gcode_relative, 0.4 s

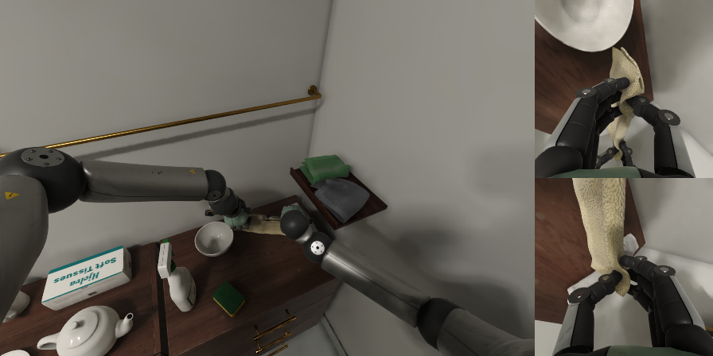R 617 -170 165, 64 -17 -75, 74 -12 66, 3, tips 0 -11 144, 23 4 145, 0 10 147, -23 2 145. L 642 7 165, 41 -18 -89, 89 -14 44, 3, tips 0 11 143, 23 -2 145, 0 -9 148, -23 -2 145. Base. Head -8 42. Camera 139 -13 814, 73 -10 -67, -14 -99 0

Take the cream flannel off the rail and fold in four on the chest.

T1 G91 G1 X-1.8 Y-12.3 Z-3.1 A0.8 B0.0 C0.0 S0.3
T2 G91 G1 X-0.9 Y-11.8 Z-3.2 A1.5 B1.1 C-0.1 S0.4
T2 M100 (ring) 0.0 1.3 -0.4
